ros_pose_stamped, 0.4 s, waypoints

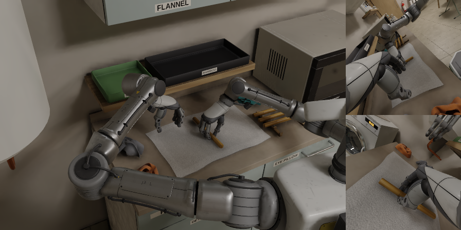R 654 111 24, -2 7 -100, -27 96 7, 16, tips 16 35 133, 24 66 135, 7 67 135, -11 67 131. L 562 313 183, 0 0 -100, -32 95 0, 60, tips 12 -13 134, 25 -89 135, 6 -89 135, -11 -89 131. Base. Camera -419 521 996, 78 -18 -61, -23 -97 -1
right_pose: {position: {x: 0.6536, y: 0.1109, z: 0.0243}, orientation: {x: 0.136, y: -0.990, z: -0.034, w: 0.005}}
right_gripper: {position: 0.0157}
right_thumb: {thumb_x: 0.0160, thumb_y: 0.0346, thumb_z: 0.1334}
right_index: {index_x: 0.0245, index_y: 0.0661, index_z: 0.1352}
right_middle: {middle_x: 0.0065, middle_y: 0.0669, middle_z: 0.1348}
right_ring: {ring_x: -0.0111, ring_y: 0.0669, ring_z: 0.1310}
left_pose: {position: {x: 0.5619, y: 0.3126, z: 0.1830}, orientation: {x: 0.163, y: -0.987, z: 0.002, w: 0.001}}
left_gripper: {position: 0.0596}
left_thumb: {thumb_x: 0.0125, thumb_y: -0.0131, thumb_z: 0.1339}
left_index: {index_x: 0.0248, index_y: -0.0890, index_z: 0.1355}
left_middle: {middle_x: 0.0063, middle_y: -0.0889, middle_z: 0.1354}
left_ring: {ring_x: -0.0110, ring_y: -0.0894, ring_z: 0.1311}
base: {forward: 0.0000, left: 0.0000, turn_left: 0.000}

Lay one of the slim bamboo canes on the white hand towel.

right_pose: {position: {x: 0.6535, y: 0.1110, z: 0.0222}, orientation: {x: 0.136, y: -0.990, z: -0.034, w: 0.005}}
right_gripper: {position: 0.0006}
right_thumb: {thumb_x: 0.0120, thumb_y: 0.0486, thumb_z: 0.1286}
right_index: {index_x: 0.0235, index_y: 0.0581, index_z: 0.1322}
right_middle: {middle_x: 0.0063, middle_y: 0.0629, middle_z: 0.1330}
right_ring: {ring_x: -0.0111, ring_y: 0.0649, ring_z: 0.1301}
left_pose: {position: {x: 0.5620, y: 0.3127, z: 0.1830}, orientation: {x: 0.163, y: -0.987, z: 0.001, w: 0.001}}
left_gripper: {position: 0.0598}
left_thumb: {thumb_x: 0.0123, thumb_y: -0.0134, thumb_z: 0.1338}
left_index: {index_x: 0.0248, index_y: -0.0891, index_z: 0.1355}
left_middle: {middle_x: 0.0063, middle_y: -0.0887, middle_z: 0.1353}
left_ring: {ring_x: -0.0111, ring_y: -0.0892, ring_z: 0.1311}
